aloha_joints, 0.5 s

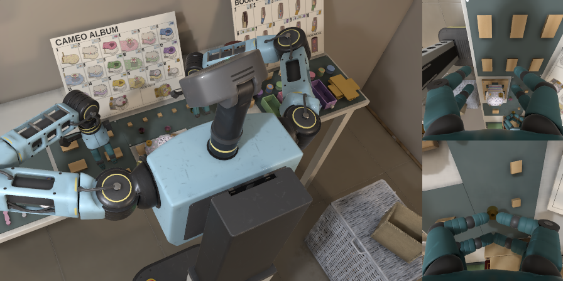R joints 98 35 -123 97 -90 68 -110, 467 -193 30, -2 -14 -99, 99 -17 0, 8, tips 19 -12 109, 19 13 109, -19 7 108, -19 -5 108. L joints 104 70 -109 134 -86 73 62, 349 187 140, 0 -17 -98, 100 -1 0, 70, tips 19 43 131, 19 -43 131, -19 -43 131, -19 43 131. Torso joints 694. Base. Camera -371 351 1204, 48 -36 -80, -46 -88 12
[1.816, 1.218, -1.905, 2.347, -1.505, 1.280, 1.089, 0.62, 0.019, 0.043, 0.131, 0.019, -0.043, 0.131, -0.019, -0.043, 0.131, -0.019, 0.043, 0.131, 1.712, 0.617, -2.154, 1.695, -1.569, 1.192, -1.915, 0.07, 0.019, -0.012, 0.109, 0.019, 0.013, 0.109, -0.019, 0.007, 0.108, -0.019, -0.005, 0.108, 0.694, 0.000, 0.000, 0.000]

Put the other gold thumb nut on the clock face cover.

[1.817, 1.218, -1.904, 2.346, -1.503, 1.281, 1.088, 0.62, 0.019, 0.043, 0.131, 0.019, -0.043, 0.132, -0.019, -0.043, 0.131, -0.019, 0.043, 0.131, 1.851, 0.548, -2.062, 1.886, -1.518, 1.295, -2.153, 0.00, 0.019, -0.007, 0.106, 0.019, 0.005, 0.104, -0.019, 0.000, 0.104, -0.019, 0.001, 0.104, 0.694, 0.000, 0.000, 0.000]
